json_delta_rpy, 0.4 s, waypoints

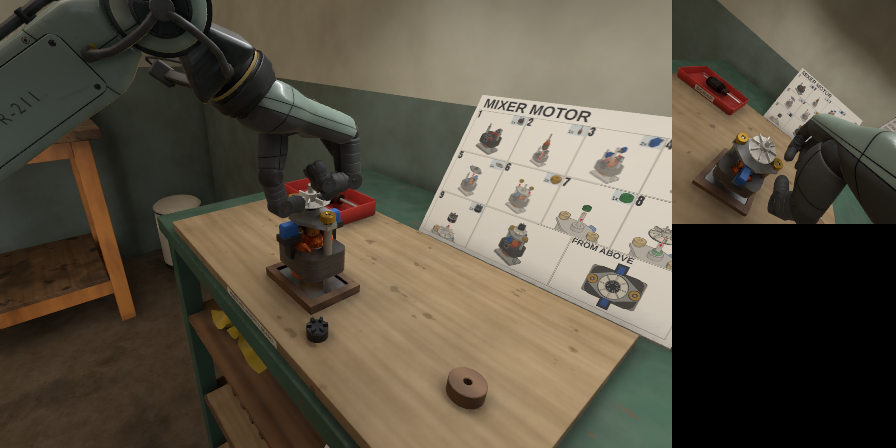R 629 70 166, 13 2 -99, 93 35 13, 14, tips 22 33 129, 23 80 130, 8 53 89, -13 48 79. Camera 524 -346 350, 27 86 -43, 96 -29 2

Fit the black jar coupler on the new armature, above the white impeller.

{"arm": {"position": {"x": -14.6, "y": -67.4, "z": -115.2}, "rotation": {"roll": -1.0, "pitch": 7.3, "yaw": -0.1}, "thumb": {"thumb_x": 0.0, "thumb_y": -0.1, "thumb_z": 0.0}, "index": {"index_x": 0.0, "index_y": -0.1, "index_z": -0.1}, "middle": {"middle_x": 0.0, "middle_y": 0.1, "middle_z": -0.3}, "ring": {"ring_x": 0.0, "ring_y": 0.4, "ring_z": -0.4}}}
